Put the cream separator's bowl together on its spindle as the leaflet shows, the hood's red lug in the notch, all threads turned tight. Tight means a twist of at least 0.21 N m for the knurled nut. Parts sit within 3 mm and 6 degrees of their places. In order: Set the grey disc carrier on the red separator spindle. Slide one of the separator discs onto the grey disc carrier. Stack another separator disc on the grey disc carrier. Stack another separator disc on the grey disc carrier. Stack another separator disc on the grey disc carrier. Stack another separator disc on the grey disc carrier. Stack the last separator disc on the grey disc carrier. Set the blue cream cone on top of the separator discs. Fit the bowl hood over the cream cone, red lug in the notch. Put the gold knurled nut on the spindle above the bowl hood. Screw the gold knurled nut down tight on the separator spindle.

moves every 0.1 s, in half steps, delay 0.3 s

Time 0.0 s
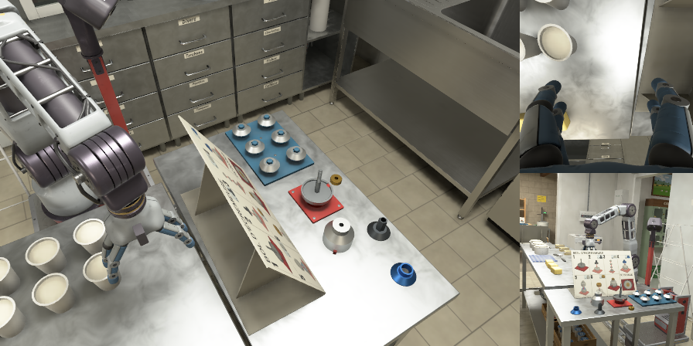C549 R445657338500600500587500550126t518426647i518574647m482574647r482426647e379565398

hold
R500498500
R500490500e500490500
R500478502e500478502
R498466502e500466502
R500458502e501460504
R498448500e499456504
R500446500e499456504
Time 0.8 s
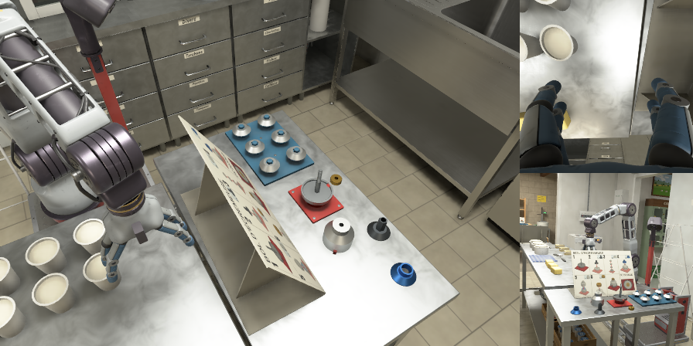C549 R445655338500600500587500550126t518426647i518574647m482574647r482426647e379563398

R498448500e499458504
R500454502e501460504
R500458502e501460504
R500458500e501460504
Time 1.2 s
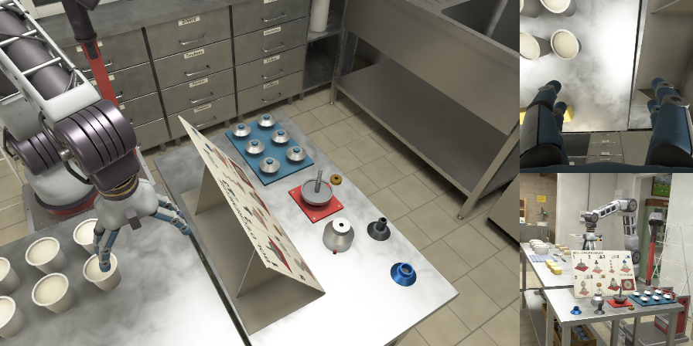C549 R445645338500600500587500550126t518426647i518574647m482574647r482426647e379554399

R498460500e501460504
R498458500e501460504
R500458502e503460504
R500456500e501460504
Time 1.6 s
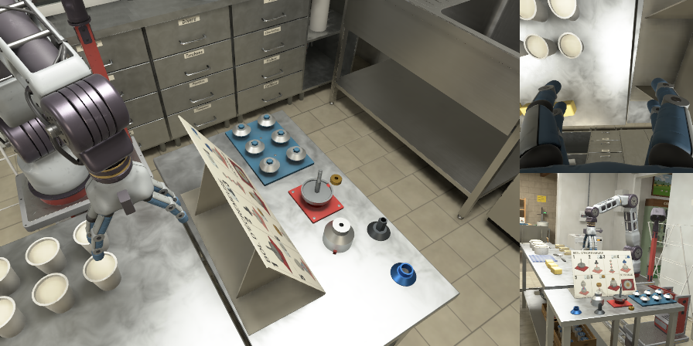C549 R445636338500600500587500550126t518426647i518574647m482574647r482426647e379546400

R500456500e501460506
R500456500e501460506
R500456502e501460506
R500456500e501462506
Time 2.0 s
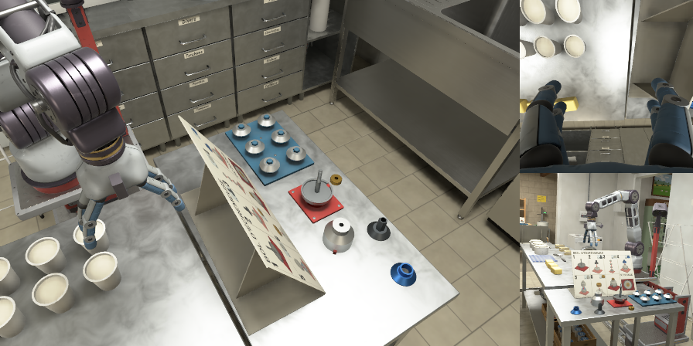C549 R445627338500600500587500550126t518426647i518574647m482574647r482426647e379538401

R500456500e501464506
R500460500e503464504
R500456500e503464506
R500458498e503464504
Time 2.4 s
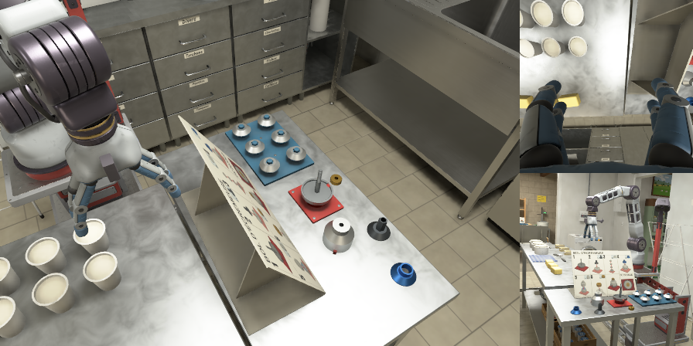C549 R445618339500600500587500550126t518426647i518574647m482574647r482426647e379530402

R501462496e504466503
R502470498e506468501
R501482496e504480499
R501494496
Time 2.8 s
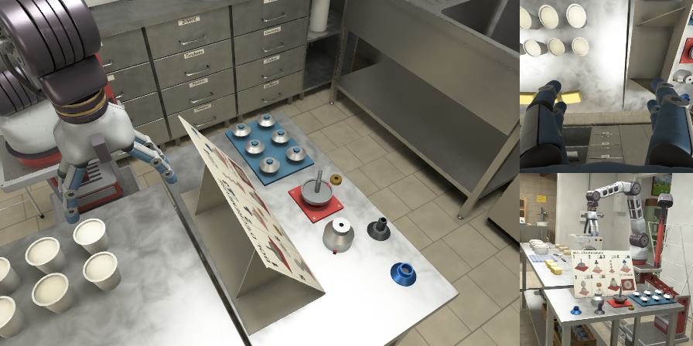C549 R445609338499600500587500550126t518426647i518574647m482574647r482426647e380523403

hold
hold
hold
hold
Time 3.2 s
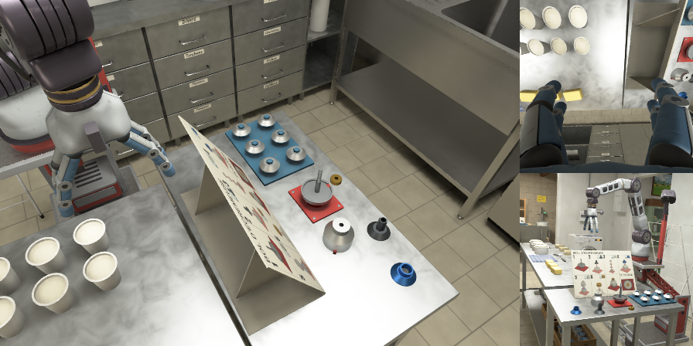C549 R445605337499600501587500550126t518426647i518574647m482574647r482426647e381518402

B500501500
B500508500
B500519500
B500533500
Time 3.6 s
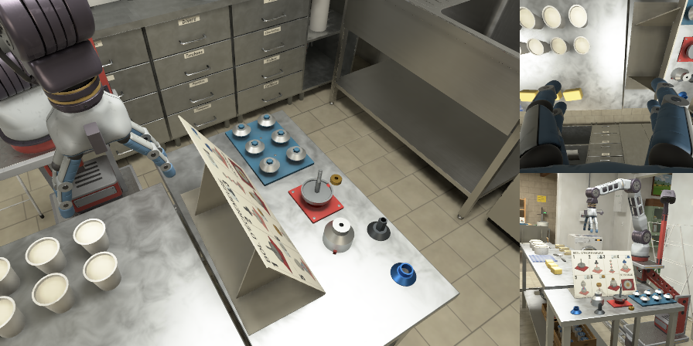C549 R445605338500600500587500550126t518426647i518574647m482574647r482426647e381519402

B500545500
B499556499
B499563499
B500567499
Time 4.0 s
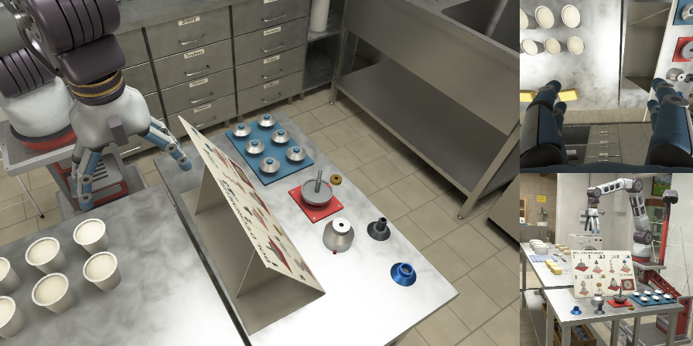C549 R455605343500600500587500550126t518426647i518574647m482574647r482426647e391519408

B500567500
B499565499
B499561499
B500553499
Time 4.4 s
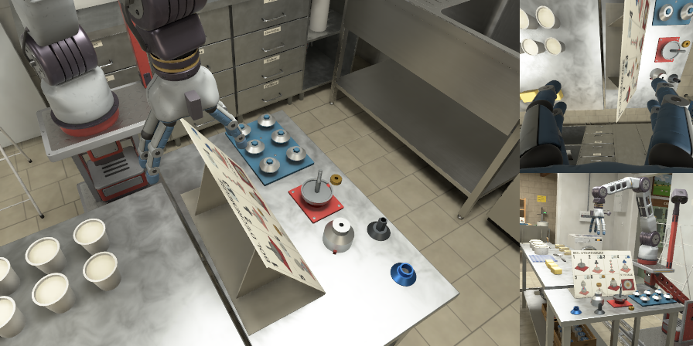C549 R478605356500600500587500549126t518426647i518574647m482574647r482426647e414519421

B500543500
B500531500
B500518500
hold
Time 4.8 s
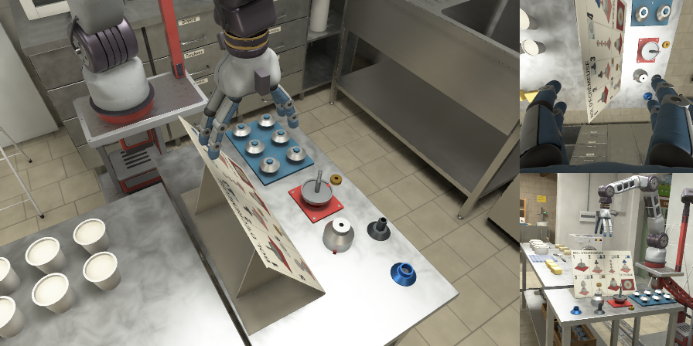C549 R495605366499600500587500549126t518426647i518574647m482574647r482426647e430519430

hold
hold
hold
hold
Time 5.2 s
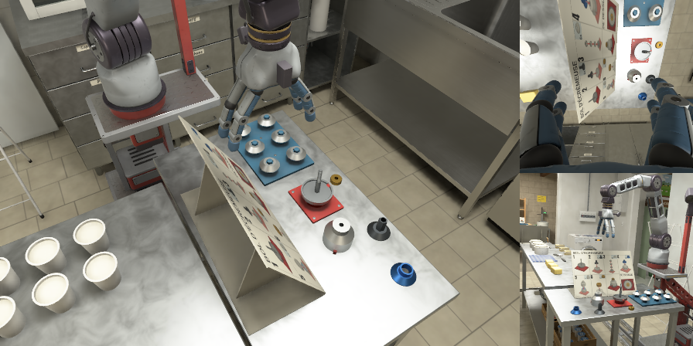C549 R501605370499600500587500549126t518426647i518574647m482574647r482426647e437519435

R514514500t500501500i500499500m500499500r500501500
R533532502t500505500i500495500m500495500r500505500
R561560502t500508500i500492500m500492500r500508500
R579578503500498500500t500510500i500490500m500490500r500510500
R593594504t500510500i500490500m500490500r500510500
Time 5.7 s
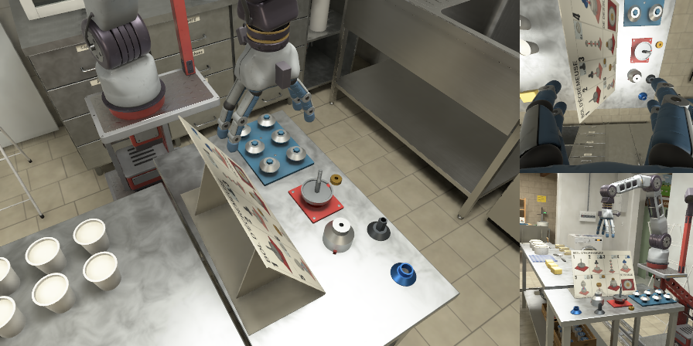C549 R502607370500600500587500549126t518427647i518573647m482573647r482427647e439520433

R596594505t500508500i500490500m500490500r500510500
R596596505500498498500t500506500i500490500m500490500r500510500
R596594505t500505500i500489500m500489500r500511500
R595594503t500506500i500489500m500489500r500511500
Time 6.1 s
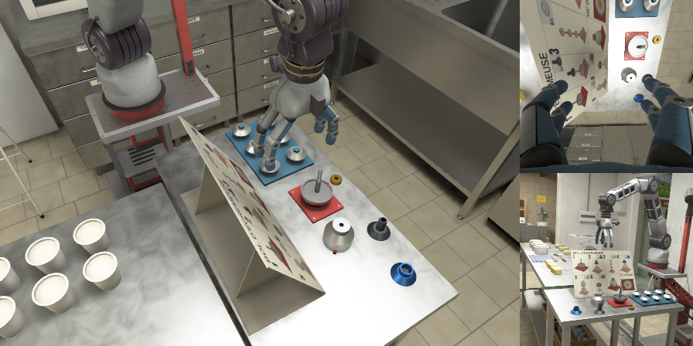C549 R516620370499600501587501550108t518438647i518562647m482562647r482438647e450526428

R595594503t500507500i500489500m500489500r500511500
R594596506500498498500t500508500i500489500m500489500r500511500
R596594505t500508500i500489500m500489500r500511500
R595594503498498498500t500508500i500489500m500489500r500511500
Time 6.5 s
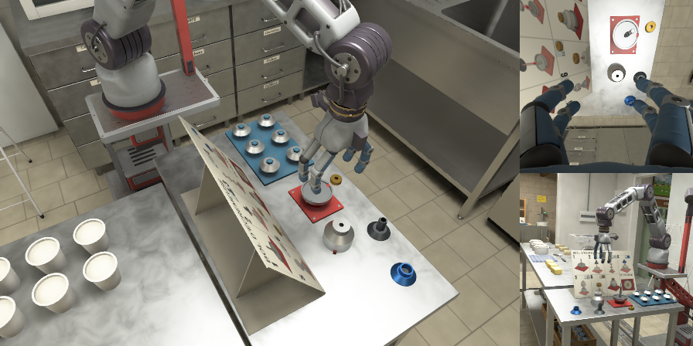C549 R538642371499600501586500551084t518447647i518547647m482547647r482453647e471543420

R593596504t500508500i500495500m500495500r500505500
R591596504500498498500t500508500i500495500m500495500r500505500
R585592505t500509500
R565574503t500505500
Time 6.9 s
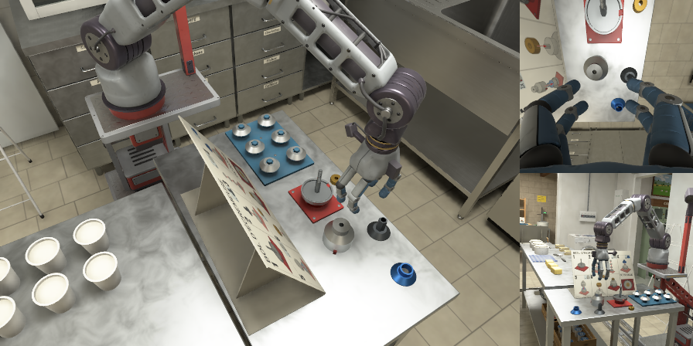C549 R557662372499600500585501552061t518457647i518535647m482535647r482465647e486562417

R541552503t500505500
R518526500t500504499i500493499m500493499r500507499
R506510499t500502500i500499500m500499500r500501500
Rt500501500i500501500m500501500r500499500
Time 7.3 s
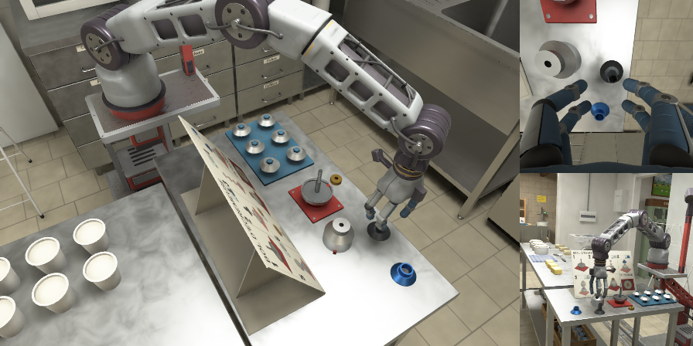C549 R573679373499600500585500553050t518466647i518532647m482532647r482468647e496583415

hold
R500500500
hold
hold
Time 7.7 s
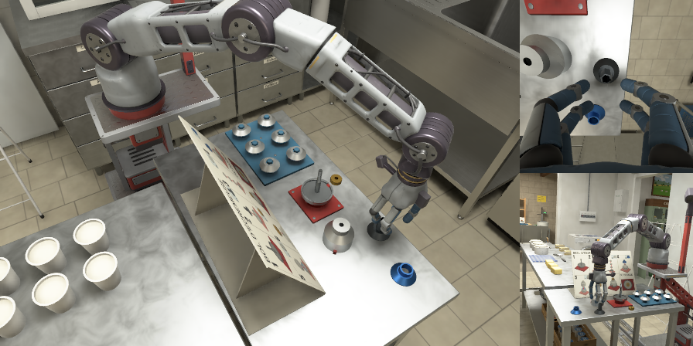C549 R574681373500600500585500553045t518469647i518530647m482530647r482470647e497584415

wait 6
R500506502500488500500t500504500i500496500m500496500r500504500
R503514504498476500500t500505500i500494500m500494500r500505500
R503526504498470500500t500505500r500506500
R503532504500470500500t500505500i500494500m500494500r500506500
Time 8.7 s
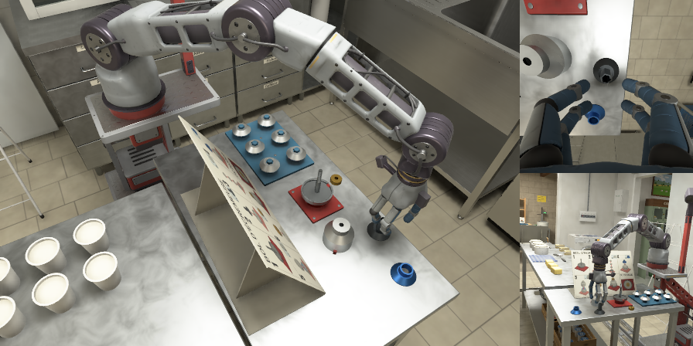C549 R574681373500600500584500555044t518470647i518530647m482530647r482470647e497584415

R502536502500480500500t500505500i500494500m500494500r500506500
R502532502t500505500i500494500m500494500r500506500
R500518502500498500500t500505500i500494500m500494500r500506500
R500506500t500505500i500494500m500494500r500506500
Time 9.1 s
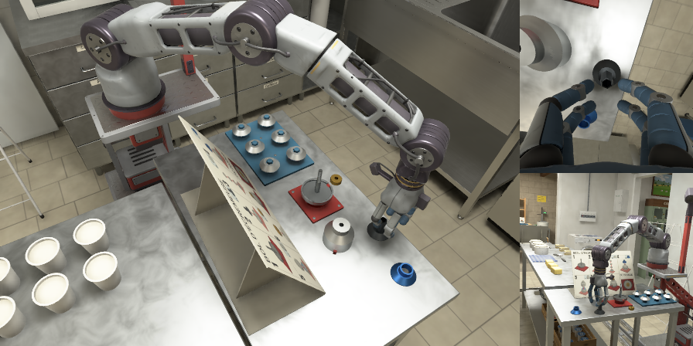C549 R575686374500600500572500569032t518476647i518524647m482524647r482476647e498586415

Rt500505500i500494500m500494500r500506500
Rt500505500i500494500m500494500r500506500
Rt500501500i500499500m500494500r500506500
Rm500494499r500506499
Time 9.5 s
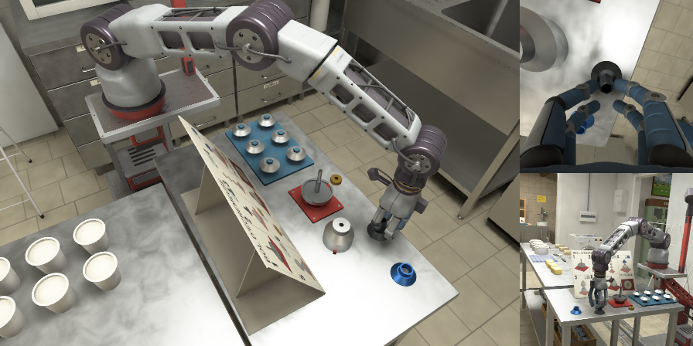C549 R575690374500600500571500570017t518483647i518516647m482516647r482484647e499589415

Rm500494500r500506500
Ri500499499m500495500r500505500
Rm500495500r500505500
Rt500505498i500492497m500496497r500504497
